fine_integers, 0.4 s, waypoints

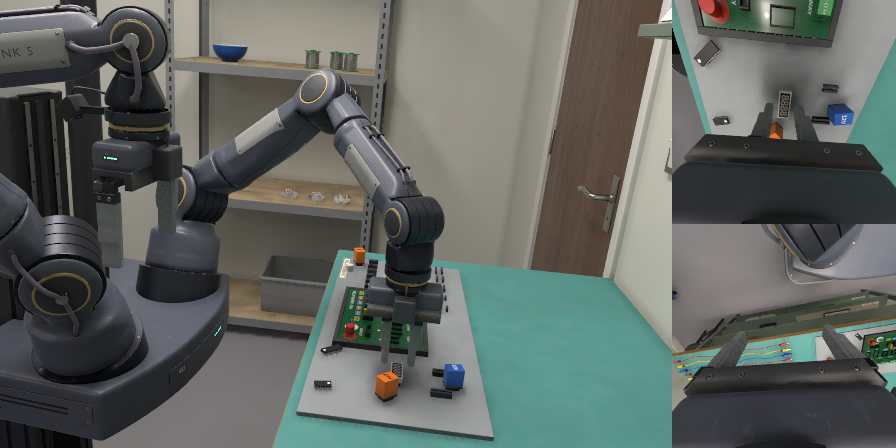R 219 -262 282, 0 0 -100, 0 100 0, 110. L 514 -17 52, 0 1 -100, 99 10 0, 30. Base. Camera 570 -862 526, -19 93 -30, 97 22 7
21934,-26163,28204,-3,-31401,-2,11000,51395,-1717,5197,-21000,-23294,-56,3029,0,0,0

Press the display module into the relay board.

21941,-26127,28204,-3,-31413,15,11000,51405,-1720,4584,-21010,-23346,-65,3029,-6,3,-1
